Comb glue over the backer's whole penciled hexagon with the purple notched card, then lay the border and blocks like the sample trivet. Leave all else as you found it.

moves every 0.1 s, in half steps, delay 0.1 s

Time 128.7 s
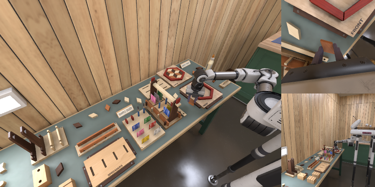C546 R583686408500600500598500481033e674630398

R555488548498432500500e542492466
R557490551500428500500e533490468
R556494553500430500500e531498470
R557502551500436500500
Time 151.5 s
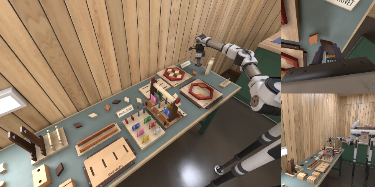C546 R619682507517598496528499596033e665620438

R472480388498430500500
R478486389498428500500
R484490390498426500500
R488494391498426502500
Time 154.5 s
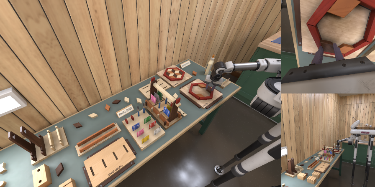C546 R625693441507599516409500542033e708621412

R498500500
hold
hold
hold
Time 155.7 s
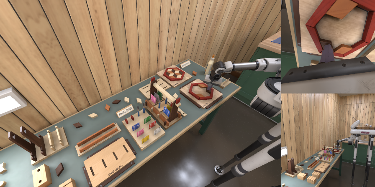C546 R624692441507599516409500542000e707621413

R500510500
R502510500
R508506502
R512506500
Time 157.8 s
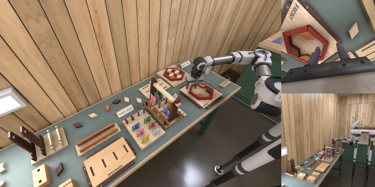C546 R579683433500600505401500484053e670620436

R391522481492462498500
R405530484494470501500
R435534488498482502500
R466532495500492500500
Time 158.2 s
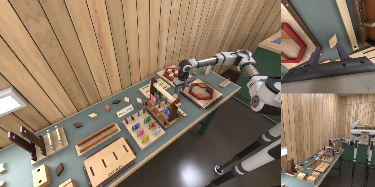C546 R560689430500600500407500463053e650624441

R488520500500496500500
hold
R500502500
hold
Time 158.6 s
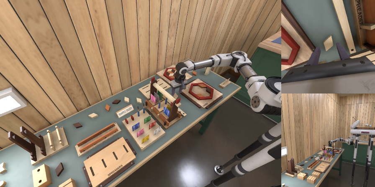C546 R559691429500600500408500462053e648625441

hold
R500508502
R498516502
R498528502
R498534502
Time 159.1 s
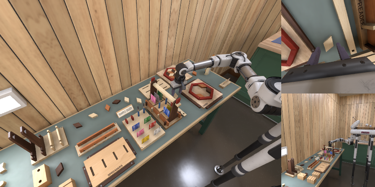C546 R559694430500600500408500462053e648627441

R500534500
R500526500
hold
R500504500
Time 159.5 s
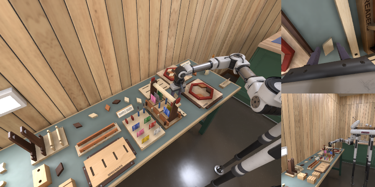C546 R558699430500600500408500462053e648629441

hold
R500500500500500500472
hold
hold
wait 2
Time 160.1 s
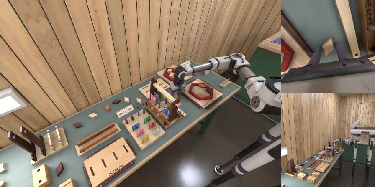C546 R558699430500600500408500462034e648629441

hold
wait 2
R500490500500500500490
R500474500
R500460500
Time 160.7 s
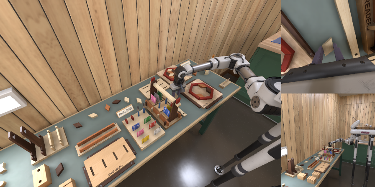C546 R558696430500600500408500462033e648628441

R500454500e504484503
R500464500
R500480500
hold
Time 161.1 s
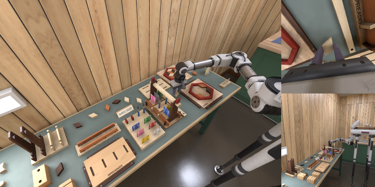C546 R558690430500600500408500462033e648625441

hold
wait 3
R508488502500502500500
R522476504500506500500
R550466513500516500500
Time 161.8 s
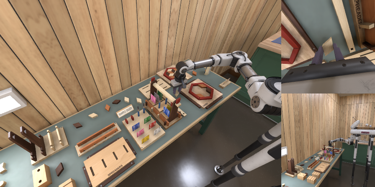C546 R560688430500600500407500463033e650624441

R578466520500528500500
R601472525500540500500
R613478526500548500500
R619486527500554500500
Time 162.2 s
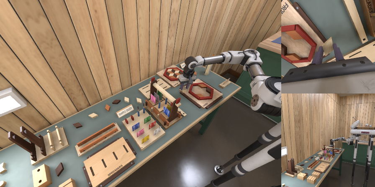C546 R578682435500600500401500487033e669621437

R621492527500556500500
R621498529498556500500
R617504528498552498500e600506441
R609514527500544498500
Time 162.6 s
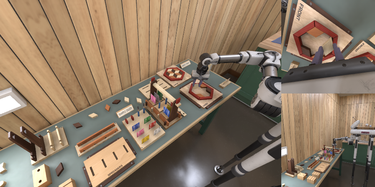C546 R605682441500600500404500529033e692620426

R594524522500534498500
R565532513500520500500
R531532507500510500500
R510522502
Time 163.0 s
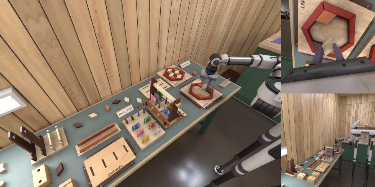C546 R616688444500600500409500542033e702623417

hold
hold
hold
R500502500
R500508502
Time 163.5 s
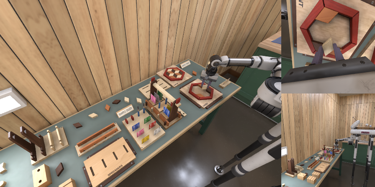C546 R616688444500600500409500542033e703623417

R500512502
R500512500
R500512500
R502512500
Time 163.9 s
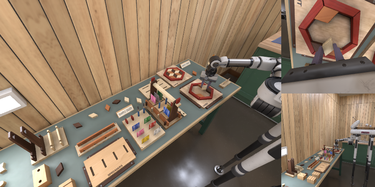C546 R616690444500600500409500541033e702624417

R504510503
R507508506
R509508506
R505506503
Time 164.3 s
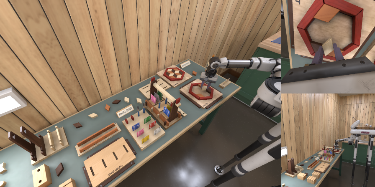C546 R617692445500600500409500541033e703625417

R498504500
R496504497500500498510
R496502497500498500506
hold
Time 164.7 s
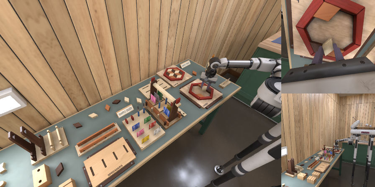C546 R617693444500600500409500541033e703626417

R500498500500500500500
hold
hold
R498500500
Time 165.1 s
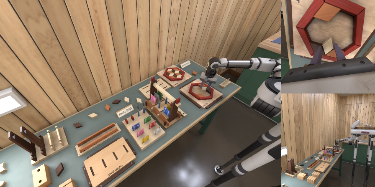C546 R617693444500600500409500541039e703625417

R496498497
R496496497500500500461
hold
hold
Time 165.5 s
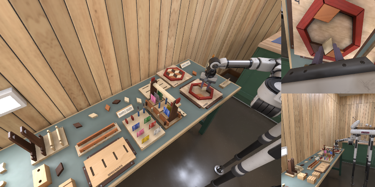C546 R616692444500600500409500541010e702625417

hold
hold
hold
R500504500
R500508500
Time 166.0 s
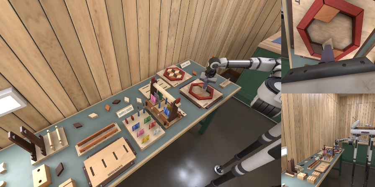C546 R616693444500600500409500541000e702625417

R500510500
R504506503
R507506506
R512506509
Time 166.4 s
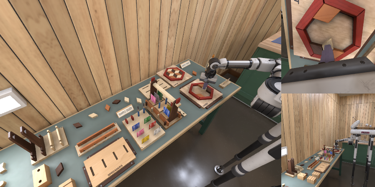C546 R616693444500600500409500541000e703626417

R514506509
R512506509
hold
hold
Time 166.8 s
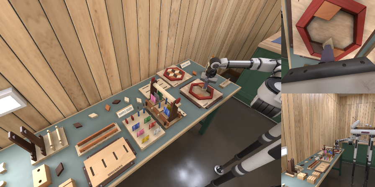C546 R617693445499600500409500541000e703626416

R505492505
R504476509500500498540
R501460527500498500540
R496454548500498500540
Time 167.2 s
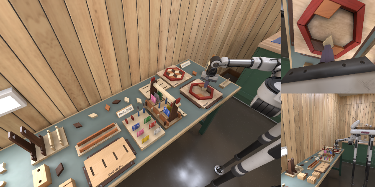C546 R618689447500600500409500541000e703623417

R494456576500496500540
R495464595500494500540
R494474607500492500540
R492480609500492500500
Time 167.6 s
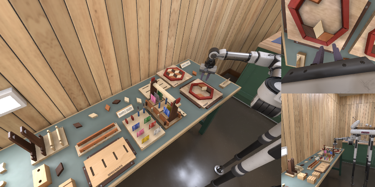C546 R617682465500600499407500537042e697620422

R491486611502492500500
R493494611502492500500
R493506611502494500500
R494518609502494500500
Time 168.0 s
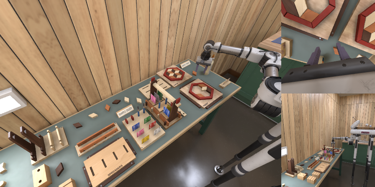C546 R615681487500600499405500532053e685621430

R495534595502494498500
R497546575
R497550544
R500540520502498500500
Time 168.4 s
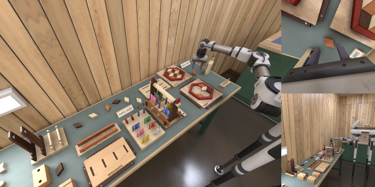C546 R614689503500600500404500530053e674625435

R499524504
hold
R500502500
hold
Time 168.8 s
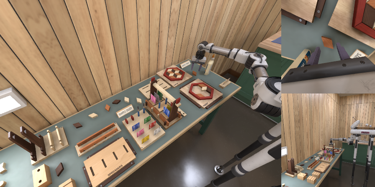C546 R614691503500600500404500529053e674627435

hold
R500508498
R501516496
R500528498500502500500
R500534500
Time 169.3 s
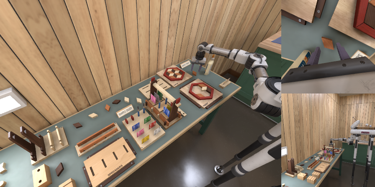C546 R614694502500600500404500529053e674628435

R498534500
R500526500
R500514500
hold
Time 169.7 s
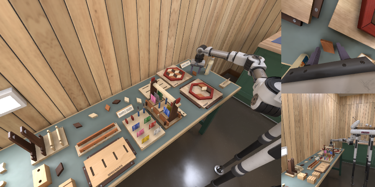C546 R614699502500600500404500530053e674631435

hold
R500500500500500500472
hold
hold
hold
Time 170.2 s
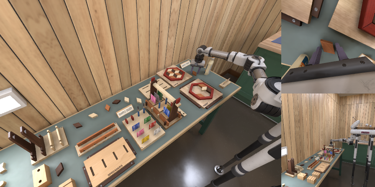C546 R614699502500600500404500530033e674631435

hold
hold
R500490500
R500474500500500500490
R500458500
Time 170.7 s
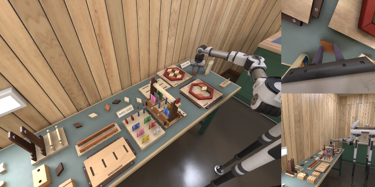C546 R614696503500600500404500530033e674630435

R500454498
R500462500
hold
hold
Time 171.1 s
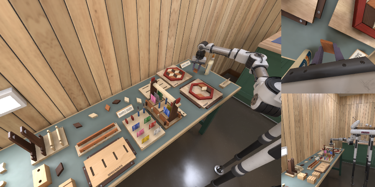C546 R614690502500600500404500530033e675626435

hold
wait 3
R501484496500498500500
R501468486500494500500e511492496
R502450462500486500500
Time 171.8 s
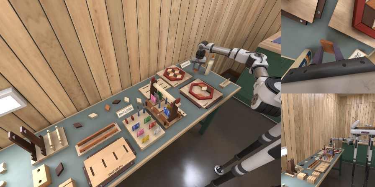C546 R614689502500600500404500529033e676625435

R501448435498476500500
R505454409498466500500
R504466393500456500500
R504480382498450500500
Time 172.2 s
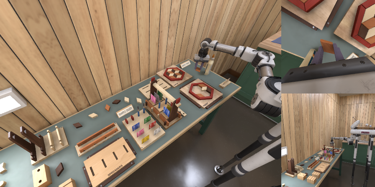C546 R615679488500600501401500511033e686620429

R505488378498448500500
R505498378498446500500
R505506378498446500500
R503514378498448500500
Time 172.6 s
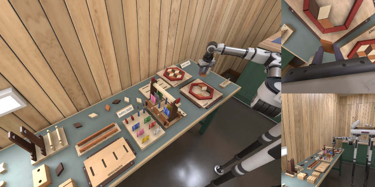C546 R616677464500600501403500475033e698619421

R504520380498452500500
R504530391498460502500
R503538407498470502500
R500542439498482500500
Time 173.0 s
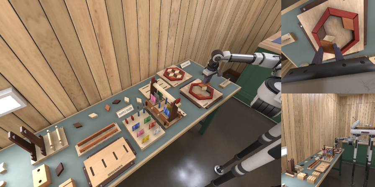C546 R617682442500600500415500447033e705622415

R500538469498490500500
R500524490
R500510498
hold
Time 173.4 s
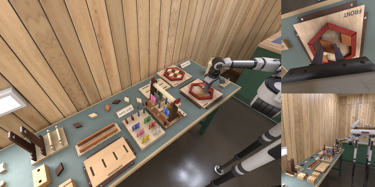C546 R617688435500600499419500442033e705624415

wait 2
R502504502
R502510502
R502512502
R500512502
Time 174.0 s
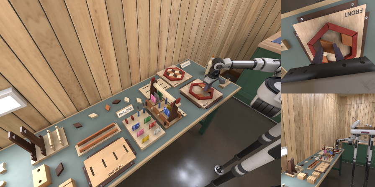C546 R617690436500600499419499442033e705625415

R500512500
R502512500
R504512503
R505510505
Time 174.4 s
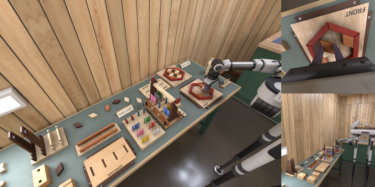C546 R618692436500600499419499442033e706626414

R503508505e502508500
R502504500e500506500
R498502498502500498510e500504502
R498500498502500500506
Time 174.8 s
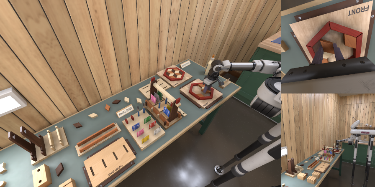C546 R618693436500600499418499442033e706627414

R500500500500500500500
hold
R500500500
R497498495
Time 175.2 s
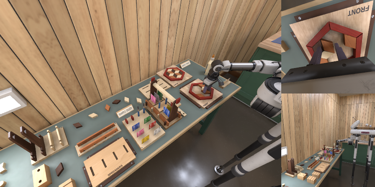C546 R618693436500600500418500442039e706627414

R497496495500500500461
hold
hold
hold
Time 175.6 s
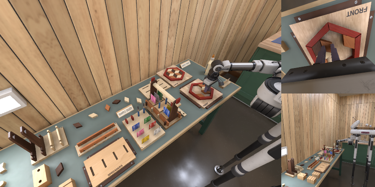C546 R618693436500600500418500442003e706627414

hold
hold
R500502500
R500508498
R500510500
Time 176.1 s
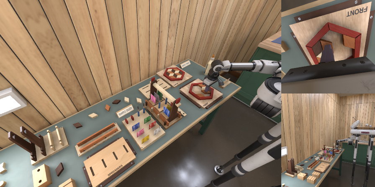C546 R618693436500600500418500442000e706627414

R502508502
R503506507
R506506511
R507506514
